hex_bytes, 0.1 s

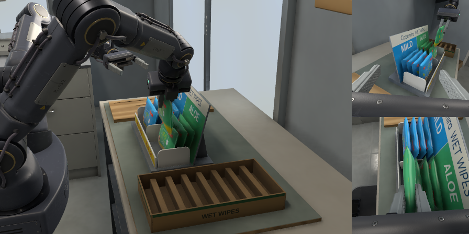R -37 400 1076, -15 81 57, 97 0 25, 17. L -169 409 1471, 66 19 -72, -74 0 -68, 110. Base. Camera 611, -1 38 92, 100 2 0

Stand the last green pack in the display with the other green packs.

847803832800800800DCC80080080080080080000A800800800
